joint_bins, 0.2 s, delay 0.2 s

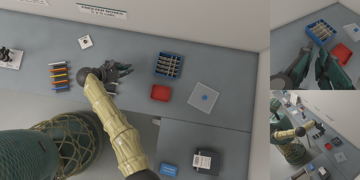R joints 119 13 62 116 59 82 122, 729 79 985, 76 -17 -63, -23 -97 -1, 13. Torso joints 572. Camera 625 -120 1907, 8 10 -99, 82 -57 1

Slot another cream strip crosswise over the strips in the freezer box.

122 112 132 123 147 151 159 39 128
